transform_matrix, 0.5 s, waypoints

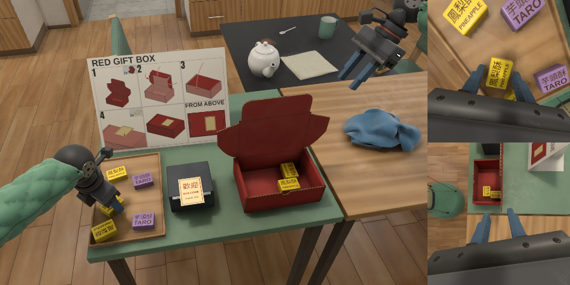R 867 -268 1101, -4 52 -86, 98 17 6, 34. L 827 377 829, 14 -15 -98, -72 -70 0, 55. Base. Camera 267 191 1566, 70 -13 -71, -20 -98 -2
right matrix: -0.180 0.983 -0.040 0.867 0.839 0.174 0.515 -0.268 0.513 0.059 -0.856 1.101; gripper: 0.034
left matrix: 0.682 -0.718 0.143 0.827 -0.702 -0.697 -0.147 0.377 0.205 -0.001 -0.979 0.829; gripper: 0.055
base: 0.000 0.000 0.000

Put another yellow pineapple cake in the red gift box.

right matrix: -0.180 0.983 -0.040 0.867 0.839 0.174 0.516 -0.268 0.514 0.059 -0.856 1.101
left matrix: 0.681 -0.718 0.144 0.827 -0.703 -0.696 -0.146 0.377 0.206 -0.002 -0.979 0.826; gripper: 0.015
